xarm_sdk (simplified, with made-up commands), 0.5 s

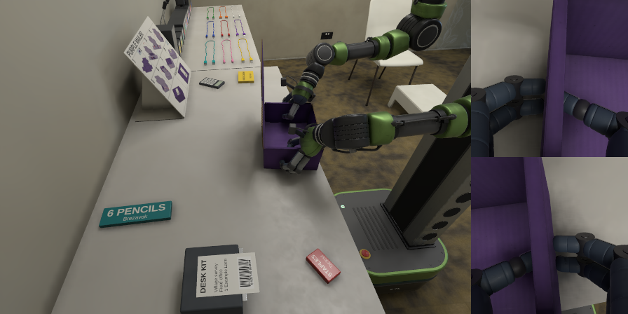R 538 -124 24, 49 -5 -87, -18 -98 -5, 5, tips 0 -11 128, 12 11 130, -12 12 129. L 586 112 22, 60 -10 -79, -17 -99 0, 5, tips 0 12 128, 12 -11 130, -12 -11 130. Base. Camera 754 655 571, -4 -73 -68, -100 8 -3
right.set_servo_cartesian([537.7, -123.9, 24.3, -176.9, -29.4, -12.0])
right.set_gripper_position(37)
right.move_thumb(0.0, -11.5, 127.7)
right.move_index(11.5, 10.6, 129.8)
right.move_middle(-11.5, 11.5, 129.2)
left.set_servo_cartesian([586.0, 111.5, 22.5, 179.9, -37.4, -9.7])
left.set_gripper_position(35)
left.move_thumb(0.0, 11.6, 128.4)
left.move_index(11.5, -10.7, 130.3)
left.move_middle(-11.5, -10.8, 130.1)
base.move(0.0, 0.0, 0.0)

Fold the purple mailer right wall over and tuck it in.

right.set_servo_cartesian([538.4, -124.6, 20.7, -185.1, -37.3, -6.6])
right.set_gripper_position(34)
right.move_thumb(0.0, -12.3, 129.8)
right.move_index(11.5, 9.6, 128.8)
right.move_middle(-11.5, 10.5, 128.2)
left.set_servo_cartesian([586.4, 112.5, 13.8, 184.7, -38.4, -12.7])
left.set_gripper_position(0)
left.move_thumb(0.0, 8.6, 127.4)
left.move_index(11.5, -9.8, 130.2)
left.move_middle(-11.5, -9.7, 130.1)
base.move(-0.1, 0.0, 0.0)
